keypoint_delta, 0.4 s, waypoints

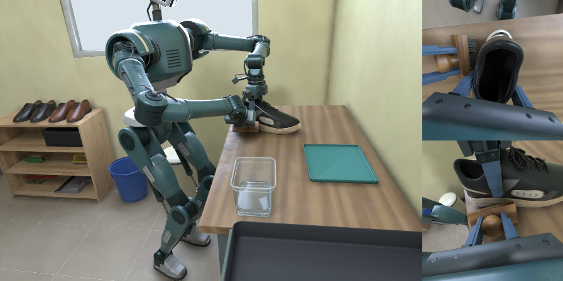R 103 470 1155, 23 64 74, 95 2 -31, 37. L 158 443 1230, 1 100 2, 48 -2 88, 70. Base. Camera 517, -3 42 91, 100 7 0

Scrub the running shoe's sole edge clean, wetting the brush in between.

R553490482530519472461517494 L500501499494500491501498507 B500500500
